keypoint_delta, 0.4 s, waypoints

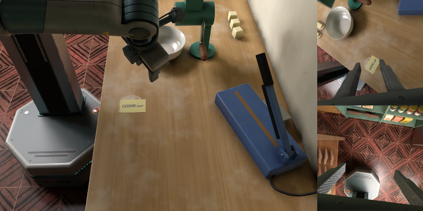R -608 430 316, 0 100 0, -100 0 -2, 128. L -40 544 575, 0 91 42, 60 33 -73, 49. Camera 753, -1 77 64, 100 2 0

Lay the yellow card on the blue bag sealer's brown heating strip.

R495499500500500500500500500 L465567507507491529569462543
